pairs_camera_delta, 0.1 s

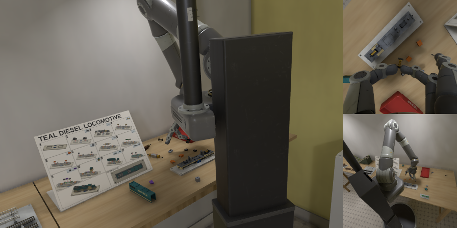R 81 123 1315, 4 99 14, -99 2 14, 5, tips 0 -18 158, 30 97 176, 0 11 160, -30 99 175. Base. Camera 596, -9 -95 -29

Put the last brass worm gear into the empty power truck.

position x=-14 y=+26 z=-52 rotation rx=+0.6 ry=+16.0 rz=+4.3 grip=-5 thumb thumb_x=+0 thumb_y=+5 thumb_z=-3 index index_x=+0 index_y=+0 index_z=+0 middle middle_x=+0 middle_y=-8 middle_z=-5 ring ring_x=+0 ring_y=+0 ring_z=+0 | base forward=+0 left=+0 turn_left=+0.0
